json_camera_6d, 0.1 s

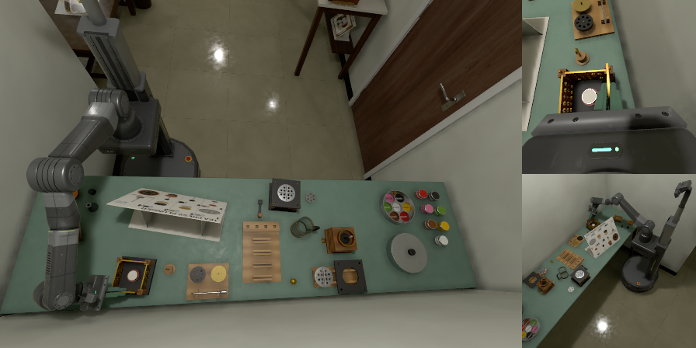R -530 448 922, 54 35 77, -6 92 -38, 4. Base. Camera 2003, 14 -37 -92
{"arm": {"position": [-0.530, 0.448, 0.922], "rotation": [0.842, -0.154, -0.517, -0.063, 0.924, -0.378], "gripper": 0.004}, "base": [0.000, 0.000, 0.000]}

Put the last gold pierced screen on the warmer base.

{"arm": {"position": [-0.531, 0.452, 0.935], "rotation": [0.842, -0.147, -0.519, -0.072, 0.923, -0.378], "gripper": 0.000}, "base": [0.000, 0.000, 0.000]}
